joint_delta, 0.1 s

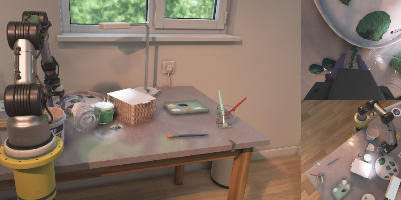R joints -41 29 45 63 -10 44 18, 387 295 19, 6 -11 -99, 49 -86 12, 38. Camera -459 -617 541, 83 43 -34, 47 -88 4

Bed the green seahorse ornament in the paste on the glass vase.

R514511481490534537489500
